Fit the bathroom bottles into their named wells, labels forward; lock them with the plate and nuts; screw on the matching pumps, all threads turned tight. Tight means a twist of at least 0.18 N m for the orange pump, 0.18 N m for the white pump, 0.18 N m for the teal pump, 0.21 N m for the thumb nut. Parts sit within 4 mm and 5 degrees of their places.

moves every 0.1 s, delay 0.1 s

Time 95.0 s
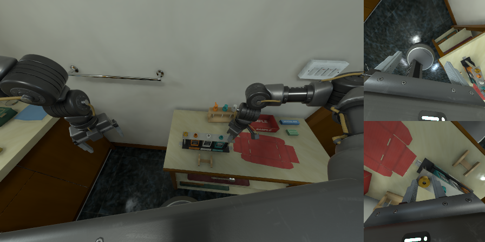C552 R568650337500600500432500427036e620556319 L422612309500600500581500559110e370518289

R500500500500434500500e498493502
R500500500500434500500
R500499501500434500500
R500500500500434500500
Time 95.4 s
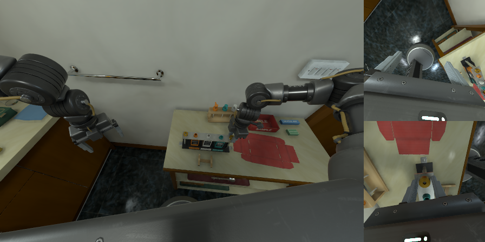C552 R568650337500600500515500401036e620554320 L422612309500600500581500559110e370518289

R500500500500435500500e498496501
R500500500500434500500
R499499501500433500500
R499500500500433500500e497493503
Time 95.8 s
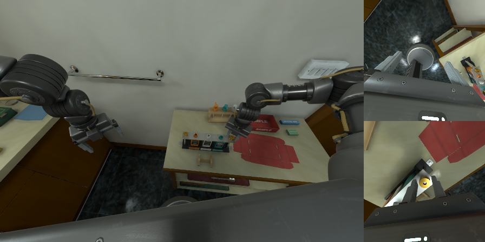C552 R568650337500600500587500450036e619553321 L422612309500600500581500559110e370518289

R500500499500434500500
R500500499500434500500
R500499500500434501500
R500500500500433501500e498495501
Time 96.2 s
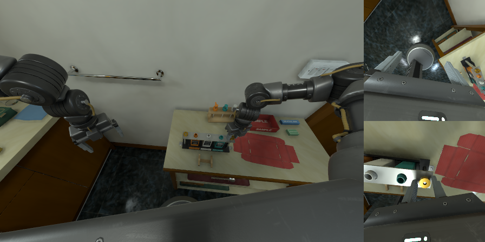C552 R568650337500600500593500536036e618551321 L422612309500600500581500559110e370518289

R501500500500434500500
R500500500500437500500
R500499500500444500500
R500500500500458500476e499496501
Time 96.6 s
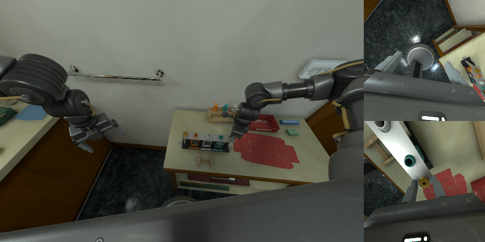C552 R568650337500600500532500595036e617549322 L422612309500600500581500559110e370518289

R500500500500478500500
hold
hold
hold
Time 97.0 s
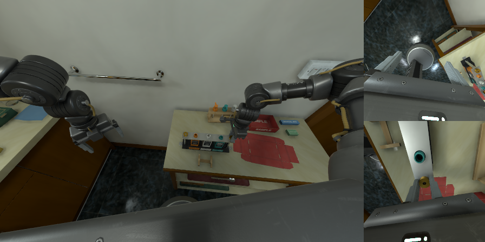C552 R568650337500600499504500600025e617548322 L422612309500600500581500559110e370518289

hold
R500500501500511500500
R500500501500529500500
R500500501500546500500
R500500501500557500500e502503499 Le501500500
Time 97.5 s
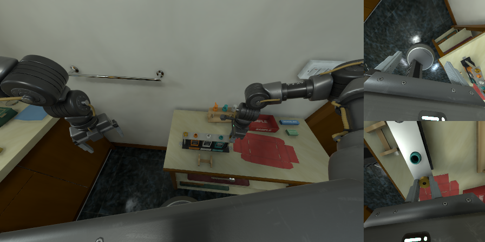C552 R568650337500600499527501596025e617549322 L422612309500600500581500559110e370518289

R500500500500562500500
R500501500500564500500
R500501500500565499500e502504500
R500501500500564499500
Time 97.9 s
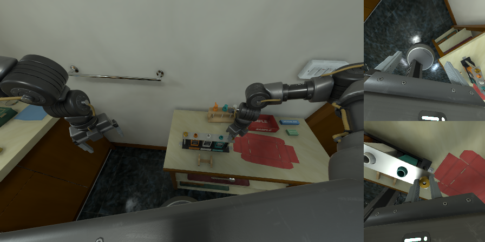C552 R568650337500600500590501544025e618551321 L422612309500600500581500559110e370518289

R499501500500564499500
R499501500500564499500
R499501500500564500500e500503500
R499501500500564500500
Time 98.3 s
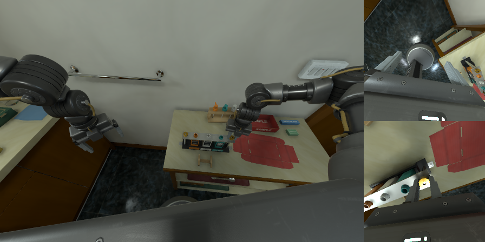C552 R568650337500600500592500460025e619553321 L422612309500600500581500559110e370518289

R499501500500564500500
R498501500500564500500
R498501500500563500500
R498501500500564500500e498504501
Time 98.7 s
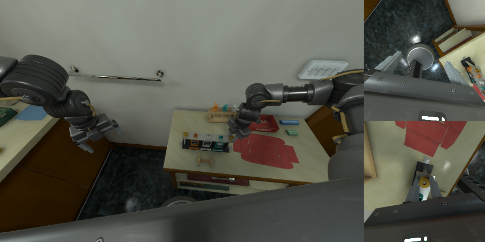C552 R568650337500600500529500404025e620554320 L422612309500600500581500559110e370518289

R498501501500562500500
R498501501500558500500
R498501501500549500500
R498501501500535500500
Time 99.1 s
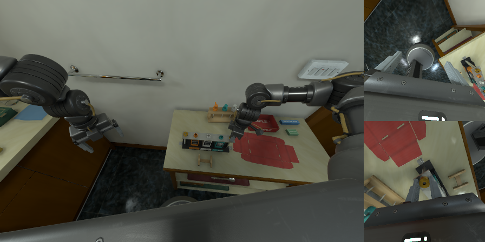C552 R568650337500600500451500413025e620556320 L422612309500600500581500559110e370518289

R498501501500521500500
hold
hold
hold
